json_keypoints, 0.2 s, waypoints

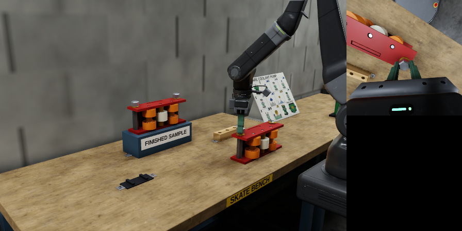R 440 60 130, 0 0 -100, -54 84 0, 28. Base. Camera -263 1031 504, 72 -64 -26, -67 -74 -1
{"arm": {"points": [440.0, 59.8, 250.2, 452.9, 39.8, 130.2, 427.0, 79.9, 130.2]}, "base": [0.0, 0.0, 0.000]}

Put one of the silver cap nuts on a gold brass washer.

{"arm": {"points": [439.2, 59.1, 248.8, 455.1, 34.4, 128.8, 423.2, 83.7, 128.8]}}
